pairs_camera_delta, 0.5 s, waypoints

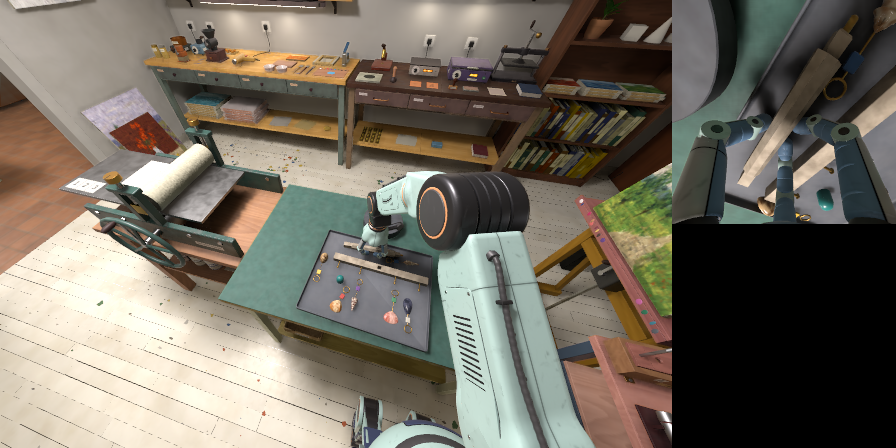R 134 101 838, 0 64 77, -23 75 -62, 24, tips 0 -24 145, 15 11 143, -15 11 143. Base. Camera 729, 0 -64 -77

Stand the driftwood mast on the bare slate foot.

position x=+0 y=-12 z=-15 rotation rx=+0.0 ry=+0.4 rz=-0.3 grip=-24 thumb thumb_x=+0 thumb_y=+28 thumb_z=-16 index index_x=-26 index_y=-17 index_z=-18 middle middle_x=+25 middle_y=-17 middle_z=-18 | base forward=+0 left=+0 turn_left=+0.0
